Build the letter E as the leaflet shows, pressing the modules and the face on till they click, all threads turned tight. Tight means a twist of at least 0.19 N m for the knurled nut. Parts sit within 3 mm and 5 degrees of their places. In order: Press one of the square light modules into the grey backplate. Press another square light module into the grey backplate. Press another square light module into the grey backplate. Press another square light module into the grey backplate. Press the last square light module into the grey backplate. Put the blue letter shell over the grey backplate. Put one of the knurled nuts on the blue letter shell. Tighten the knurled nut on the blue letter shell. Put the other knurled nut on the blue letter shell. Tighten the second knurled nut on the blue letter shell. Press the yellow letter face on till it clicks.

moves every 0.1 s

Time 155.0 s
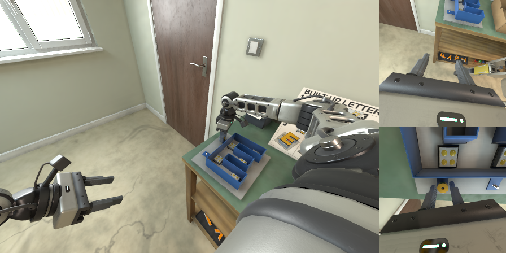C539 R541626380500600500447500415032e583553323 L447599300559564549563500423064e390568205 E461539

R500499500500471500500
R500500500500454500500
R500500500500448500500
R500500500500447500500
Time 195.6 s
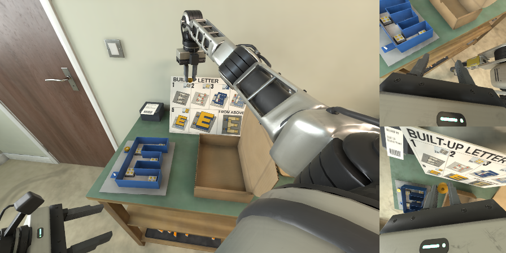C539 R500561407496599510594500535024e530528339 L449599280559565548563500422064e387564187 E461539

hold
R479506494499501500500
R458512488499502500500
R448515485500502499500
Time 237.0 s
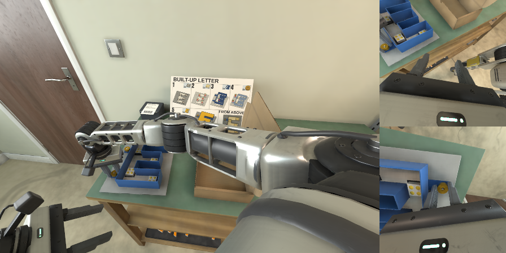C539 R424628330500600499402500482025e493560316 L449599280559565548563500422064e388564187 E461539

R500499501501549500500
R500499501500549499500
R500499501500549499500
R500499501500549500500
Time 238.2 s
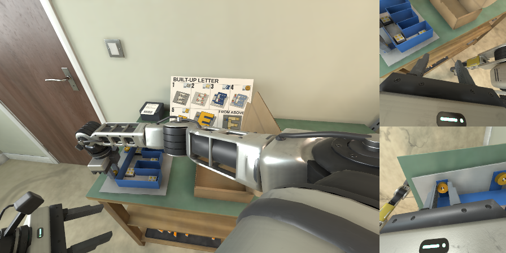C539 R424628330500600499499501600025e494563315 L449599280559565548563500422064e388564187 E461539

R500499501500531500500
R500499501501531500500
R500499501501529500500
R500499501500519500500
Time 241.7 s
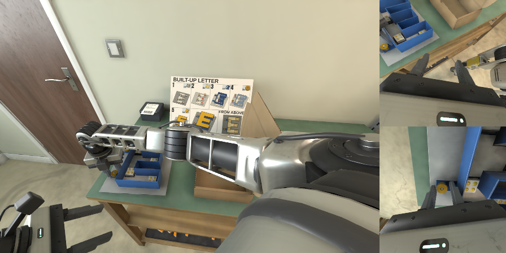C539 R424628330500600500597500522033e494566313 L449599280559565548563500422064e387564187 E461539

hold
hold
hold
R499500500500500500467
R498500500501501499500
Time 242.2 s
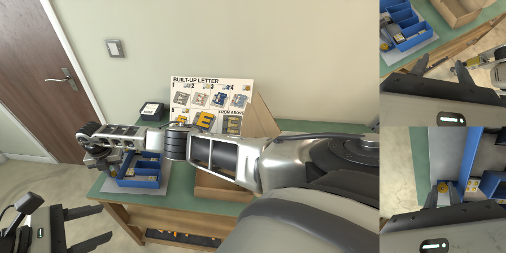C539 R424628330499600500597501523025e494566313 L449599280559565548563500422064e388564187 E461539

R499500500501505499500
R499500500500510500500
R499500499500517500500
R499500499500523500500
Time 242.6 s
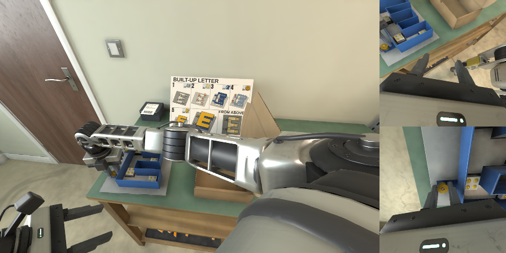C539 R424628330500600501600500508025e493566312 L449599280559565548563500422064e387564187 E461539

R499500499500526501500
R499500499500527501500
R499500500500528500500e499505496
R499500500500527500500
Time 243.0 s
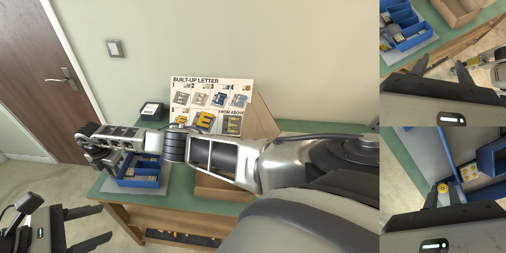C539 R423628330500600500595500470025e493567312 L449599280559565548563500422064e387564187 E461539

R499500500500527500500
R499500500500525501500
R499500500500515501500
R499500500500506500500
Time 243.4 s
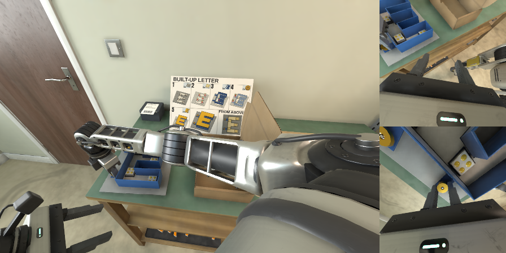C539 R423627330500600500581500441025e493568311 L449599280559565548563500422064e387564187 E461539

hold
hold
R500500500500501500510
R500500500500501500508
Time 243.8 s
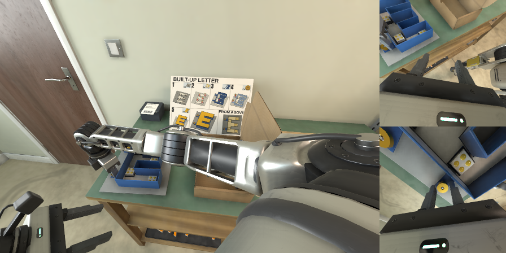C539 R423627330500600500580500440034e493567311 L449599280559565548563500422064e387564187 E461539

hold
hold
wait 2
R500494500500499500500 L500493500500497500500
R500485500501498500500 L500484500500494500503
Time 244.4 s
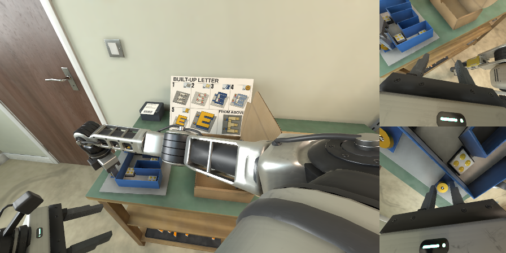C539 R423626330500600500580500440032e493567311 L449598280558565549564500423064e387564187 E461539

R500470501502495499500 L499471502500490500500
R500459501503492497500 L499459506500486500500
R500451500505490497500 L499451509500484500500
R502447500506489497500 L500447512500483499503
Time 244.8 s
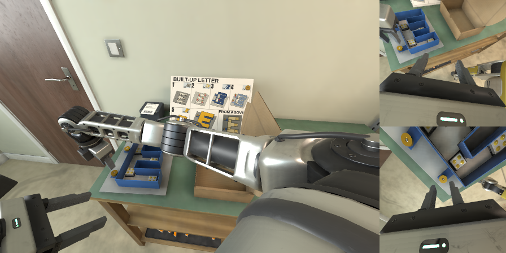C539 R423613330502600504585500447032e493561315 L448584282550565558576500435067e385559189 E461539

R507446503506488497500 L500446513500482499500
R513448506506487496503e507470518 L499446514500481500500
R519450509506487496500e514463524 L499448514500481500500
R523452512507486497500e520460526 L499451514500481500504
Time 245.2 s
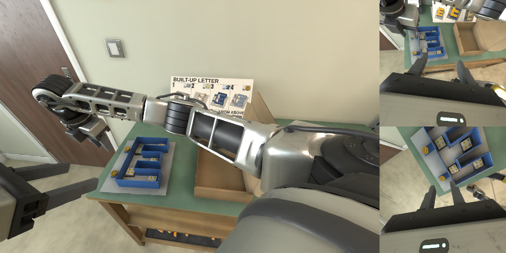C539 R427590332505599515593501464035e496549323 L448561287532564569591500458070e383551204 E461539

R528455513507486498500e527460526 L499454514500480499500
R532457513507486498500e532458524 L499456514500480499500
R534459513507485498500 L499459514500481500500
R535460512508485499503e541454516 L499462514500481500500
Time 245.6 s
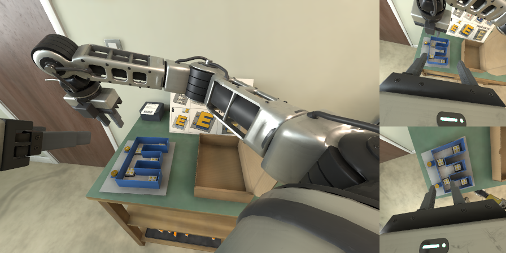C539 R442568338503596529599501488035e510533333 L447539294508564576599500489074e386536223 E461539

R537462511508486499500e546449512 L499466513500482500500
R539462510507486500500e548454506 L500470511500484500500
R540465508507485500500e551463502 L500478508500488500500
R541467507508485501500e552475500 L500487505500492500500
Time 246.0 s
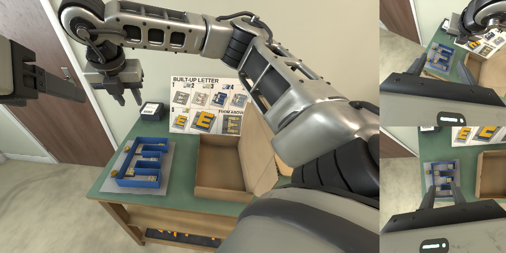C539 R459551342495591541599501511038e531513336 L447526299490564576599499513074e392523234 E461539

R543469504508485501500e553488499 L499494502
R545472503508485501503
R546475501507486502500
R547477499507486503500
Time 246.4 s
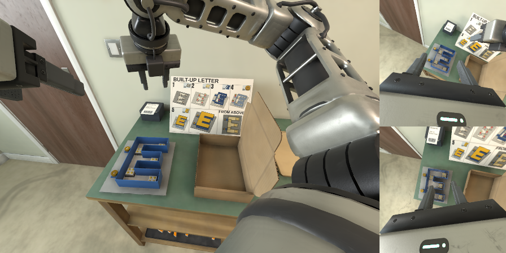C539 R478539343482586549594501533041e555511335 L447524299488564576599499516074e393521235 E461539

R548480497507486503500
R549483496507486503500
R550485494507486503500
R550487493506486503503
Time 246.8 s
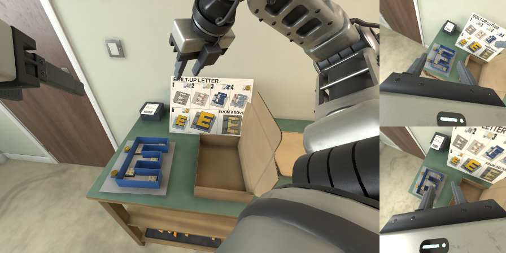C539 R500531341467579552585500553041e582519326 L447524299488564576599499516074e393521235 E461539

R550489492506487504500
R550490492506487505500
R551492491505487504500
R550493490504487504500e529543455
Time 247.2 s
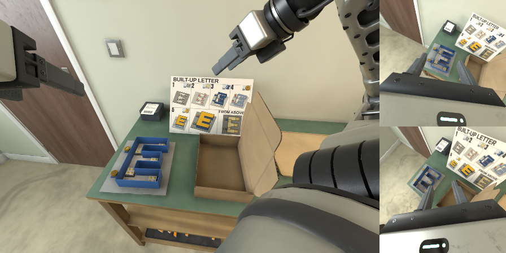C539 R522527337451571551572500569044e603536307 L447524299488564576599499516074e393521235 E461539

R547494490504488505500e517542462
R543495491504489504500
R532497494502492503500
R519497496501495502500
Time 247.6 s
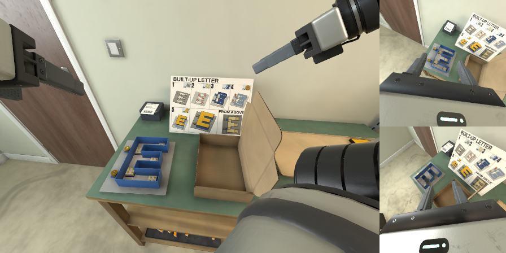C539 R540525333439565546560500580044e608551293 L447524299488564576599499516074e393521235 E461539

R509499499
hold
R500500500
hold
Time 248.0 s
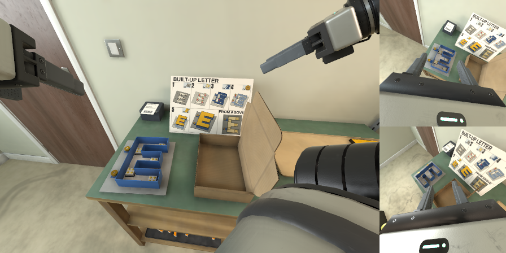C539 R542524333438564545559500581044e608552292 L447524299488564576599499516074e393521235 E461539

hold
B499500496
B498500490
B497500483
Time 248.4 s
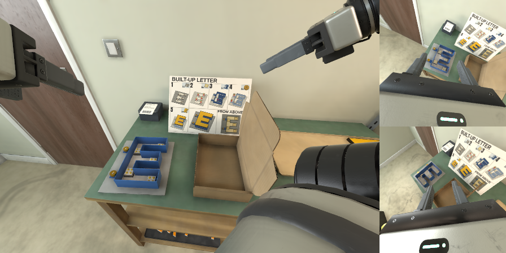C539 R542524333438564545559500581044e609552291 L447524299488564576599499516074e393521235 E461539

B497500476
R501500500 L501500501 B495500468
B494500462
B493500456
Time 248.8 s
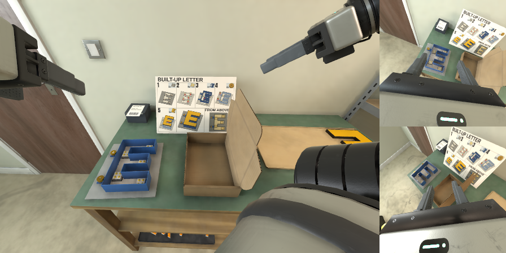C539 R542524333438564545559500581044e608552292 L447524300488564576599499516074e393521235 E461539

B492501450
R500500500 B491501444
B490501439
R501500500 B490500434
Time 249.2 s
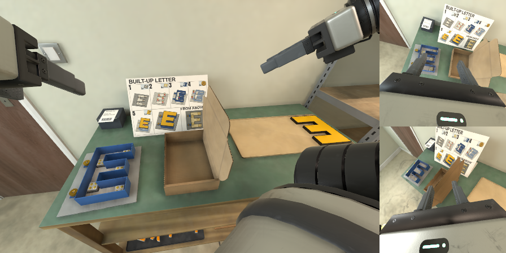C539 R542524333438564545559500581044e608552292 L447524300488564576599499516074e393521235 E461539

L501500500 B489500430
B488501426
B488501423
B487501421
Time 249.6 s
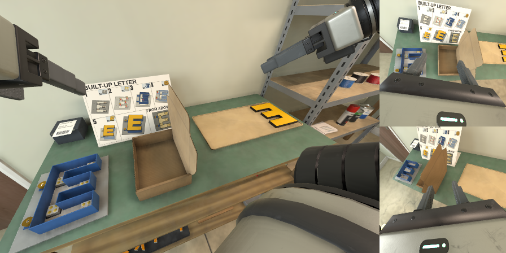C539 R542524333438564545559500581044e611552288 L447524300488564576599499516074e394521238 E461539

R500500500 B487501419
B487501417
B487501417
B487501417
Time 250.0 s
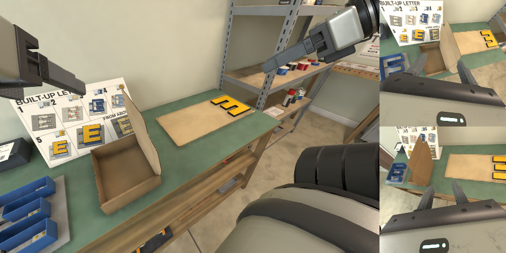C539 R543524333438564545559500581044e608552292 L447524300488564576599499516074e393521235 E461539

B487501417
B487501418
B487501420
B488501422
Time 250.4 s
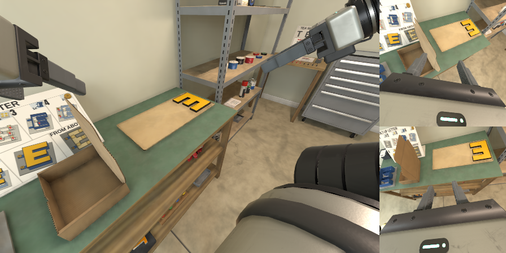C539 R543524333438564545559500581044e611552288 L447524300488564576599499516074e394521238 E461539

B488501425
B489501429
B489500433
B490500438
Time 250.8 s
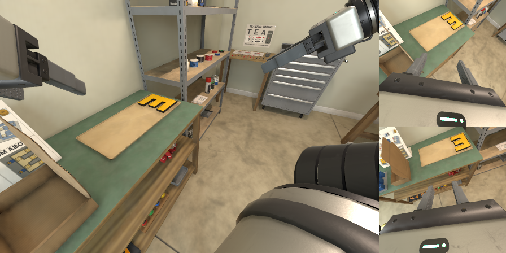C539 R543524333438564545559500581044e608552292 L447524300488564576599499516074e393521235 E461539

B491501443
B492501448
B493500454
B494500460
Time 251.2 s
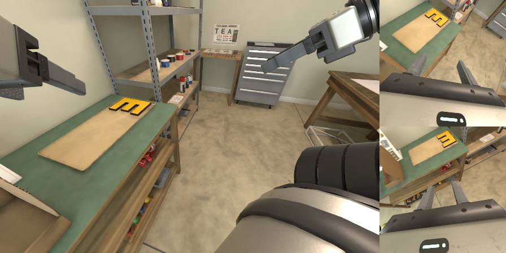C539 R543524333438564545559500581044e608552292 L447524300488564576599499516074e393521236 E461539

R499500501 B494500467
L499500499 B495500474
L499500499 B497500481
B499500488
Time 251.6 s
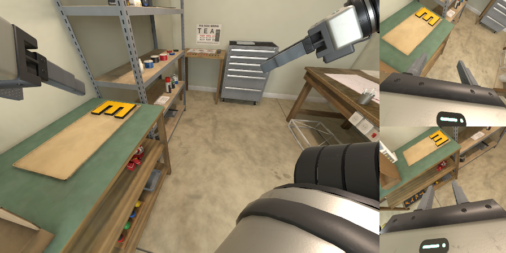C539 R542524333438564545559500581044e608552291 L447524299488564576599500516074e393521236 E461539

R499501501 B499500494
L499500500
hold
hold
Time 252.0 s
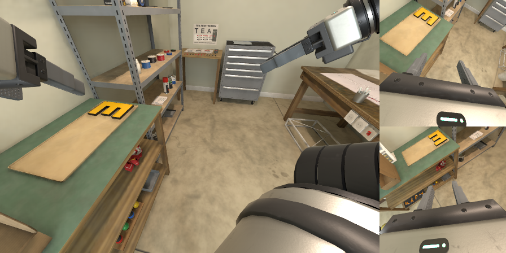C539 R542524333438564545559500581044e608552292 L447524299488564576599499516074e393521235 E461539

hold
B501500498
B505500491
B511500481
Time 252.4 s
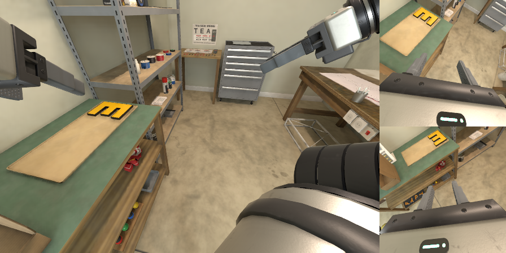C539 R542524333438564545559500581044e608552292 L447524299488564576599499516074e393521236 E461539

B518500470
B524499460
L500500501 B530498450
R501500500 B534498442
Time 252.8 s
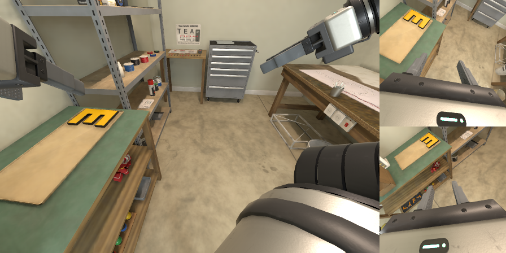C539 R542524333438564545559500581044e608552292 L447524300488564576599499516074e393521235 E461539

L501500502 B538498435
B541498430
B544497426
R500501501 B545497423
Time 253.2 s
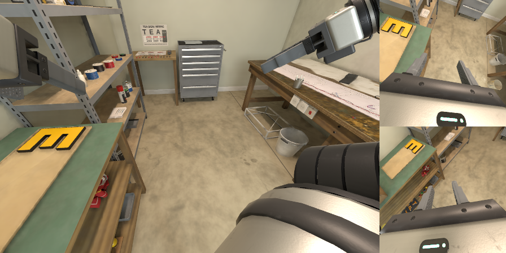C539 R542524333438564545559500581044e609552291 L447524300488564576599499516074e392521241 E461539

R501501501 B546496421
B546496422
B545497424
B543497427
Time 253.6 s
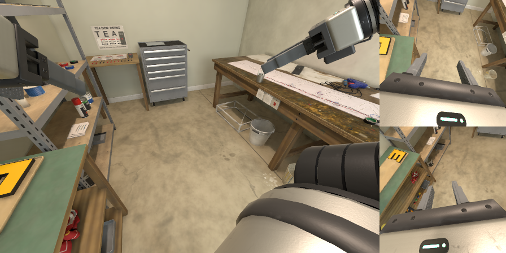C539 R543524333438564545559500581044e608552291 L447524300488564576599499516074e393521235 E461539

B540497431
B536498438
R500500500 B532499445
B527499454
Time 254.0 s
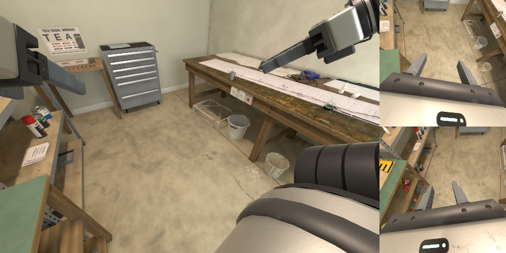C539 R543524333438564545559500581044e608552291 L447524300488564575599499516074e393521239 E461539

L500500499 B522499463
R500500500 B516499473
L500500499 B509500483
L499500498
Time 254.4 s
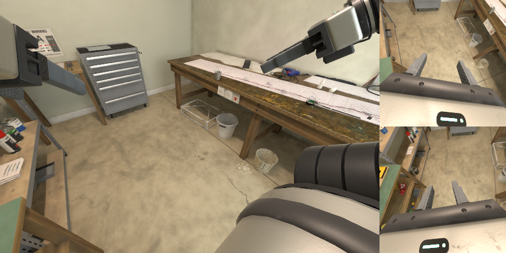C539 R542524333438564545559500581044e608552291 L447524300488565575599499516074e393521235 E461539

hold
hold
hold
hold
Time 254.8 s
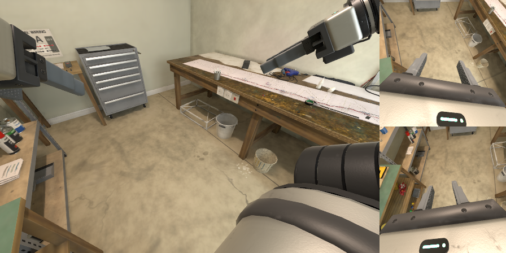C539 R542524333438564545559500581044e608552292 L447524299488564576599499516074e393521235 E461539

E509500
E531499
E563498
E596497
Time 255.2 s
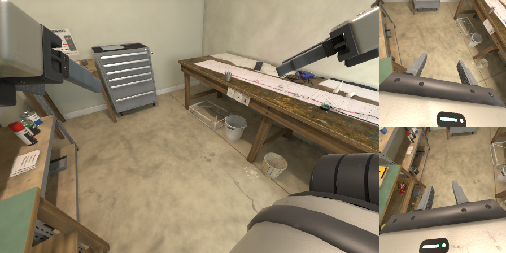C539 R554524327443564552567500574044e614552279 L455524305496564576600499505074e394521247 E467539

E622496
E638495
E641495
E632495
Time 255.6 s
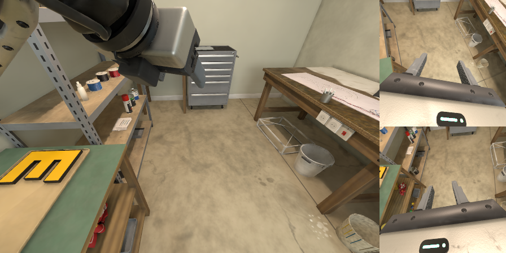C538 R593525291473564572594500534044e625552220 L496524316532564569591499458074e415521293 E495538

E610496
E578497
hold
hold
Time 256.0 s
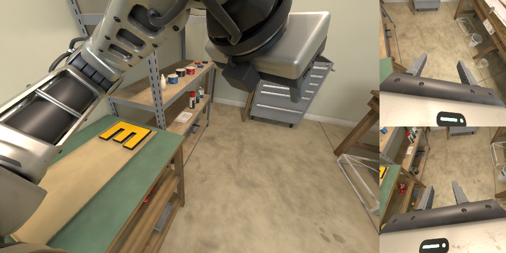C537 R611525243508564576599500489044e609553165 L535525309560564548563499422074e453522324 E521537

hold
hold
hold
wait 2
L495503503500498500500e492496500
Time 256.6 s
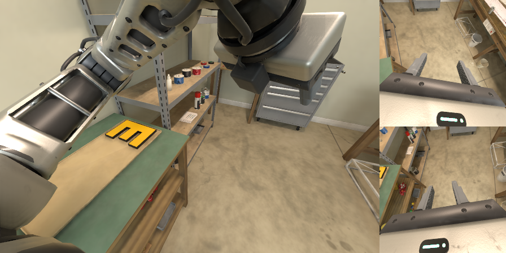C537 R612525238511564576599500485044e606553161 L538525307561564546560499420074e456522325 E523537

L489507508500495500500e483493500
L479513515500491500500e477498500
L470519522499486501500e472505501
L464524526499483501500e466502498
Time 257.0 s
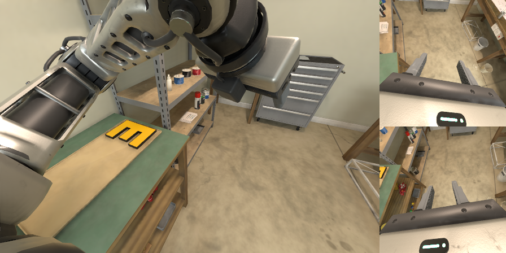C537 R612525238511564576599500485044e606553161 L530530314554565553570499429074e447521326 E523537

L461526528499482501500e462504497
L460526529499482501500
L460526529499482501500
L460526529500482501500
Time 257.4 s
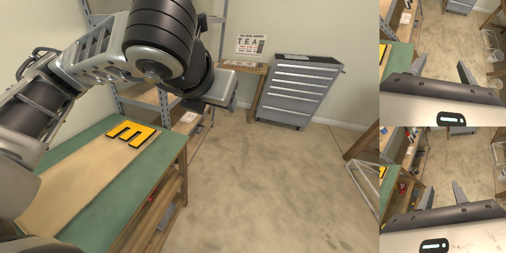C537 R612525238511564576599500486044e606553161 L512542326538566565587499450074e431525324 E523537

L460526528500482501500
L460526528499481501500
L460526529499481500500
L460526529499482500500
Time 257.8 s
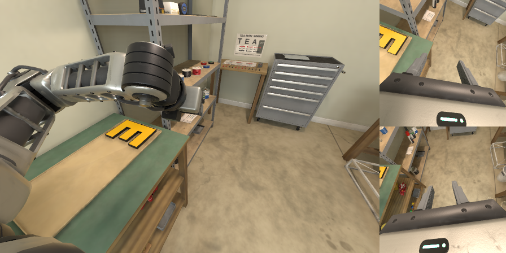C537 R612525238511564576599500486044e606553161 L495553339518567572597499476074e418533320 E523537

L460526529499482501500e474508487
L460526528499482501500
L461525528499482500500
L461526528499482500500
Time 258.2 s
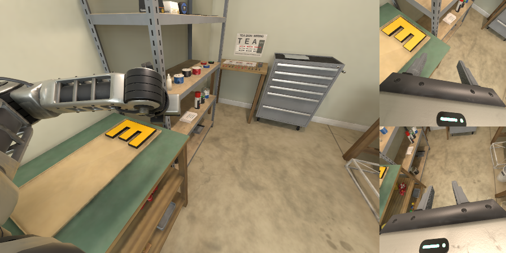C537 R612525238511564576599500485044e606552161 L477564351498568573600500503074e407536314 E523537

L461526528499482500500
L461525528499482500500
L461525528499482500500
L461526528500482500500
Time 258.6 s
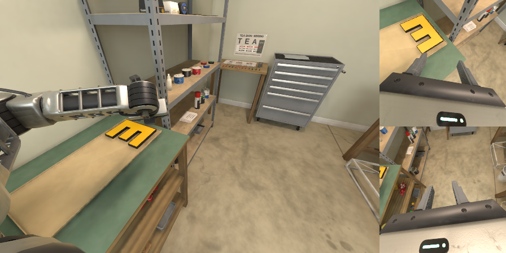C537 R612525238511564576599500486044e606552161 L462574362480569569596500527074e402540309 E523537

L461526527500482500500e495502496
L462525527499483500500
L462524528499483500500
L462525527499483499500
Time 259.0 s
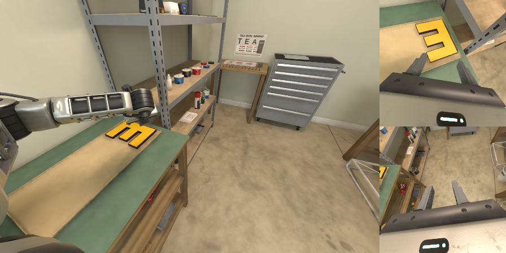C537 R612525238511564576599500485044e606553161 L445586375463570561585500552074e402542309 E523537

L463525527500483499500
L463525527500482500500
L464527526500482500500
L467530525499483499500
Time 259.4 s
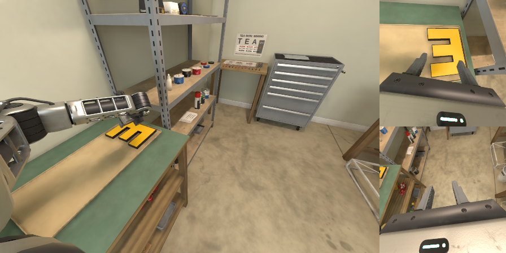C537 R612525238511564576599500485044e606553161 L426599388447571546566500575074e406546312 E523537

L471533522499483499500
L482536514500485499500
L493536506500489499500
L499529502500493499500
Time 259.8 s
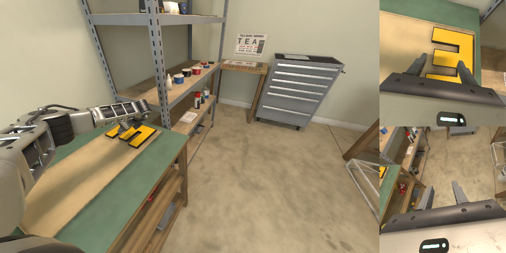C537 R612525238511564576599500485044e606553161 L417614394439572532547501588074e417553316 E523537

L501519501
L502509500501499500500
hold
L501500500
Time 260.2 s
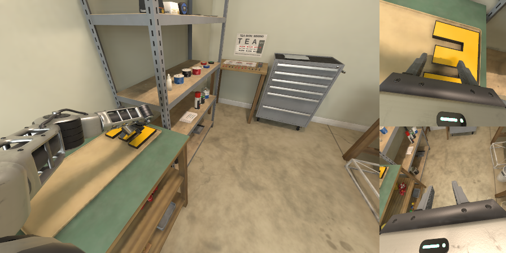C537 R612525238511564576599500485044e606553161 L417619395438572531544500590074e420556317 E523537

hold
hold
L500499500500502500500
L500498500500505500500
L500495501500510500500
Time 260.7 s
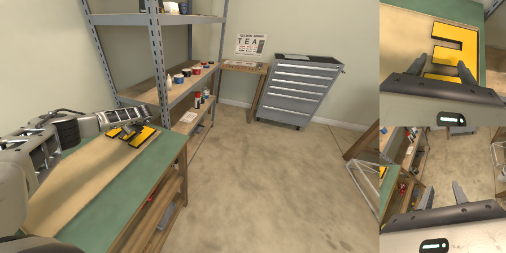C537 R612525238511564576599500485044e606553161 L417618395439572533548500588074e418555316 E523537

L499493502500514500500
L498489507500517500500
L497485513500518500500
L497481520500519500500
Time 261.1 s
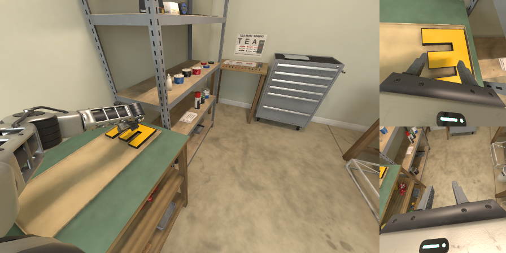C537 R612525238511564576599500485044e606553161 L416613399450572549570500572074e410552313 E523537

L496479525500519500500
L495478527500519500500
L496480525501519500500
L496483523501519500500
